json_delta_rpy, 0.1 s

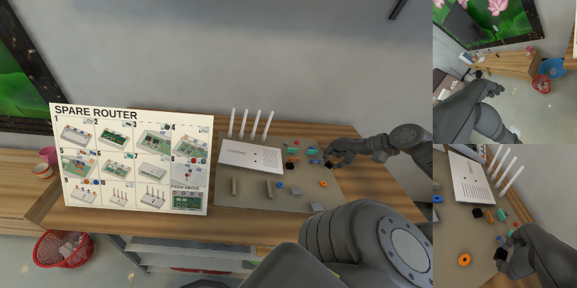R 136 -660 62, 0 0 -100, 100 -9 0, 8, tips 15 31 124, 15 65 125, 7 44 64, -10 41 57, -21 41 52. L 295 417 327, 0 0 -100, -98 -17 0, 96, tips 15 12 123, 21 -106 124, 4 -106 125, -13 -107 122, -28 -104 102. Base. Head -39 40. Camera 107 -55 533, 52 -48 -70, -63 -77 7

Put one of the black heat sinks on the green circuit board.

{"right": {"position": {"x": 18.6, "y": 16.2, "z": 2.4}, "rotation": {"roll": 0.0, "pitch": -0.1, "yaw": 1.3}, "grip": 0.00}, "left": {"position": {"x": -0.2, "y": 0.4, "z": -0.1}}}
